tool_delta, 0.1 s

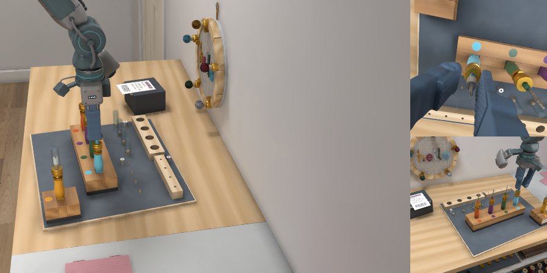R -249 651 1120, 0 100 2, -24 -2 97, 22. Base. Camera 822, 2 51 86, 100 -4 0

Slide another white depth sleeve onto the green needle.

R500501478500500500500 B500500500
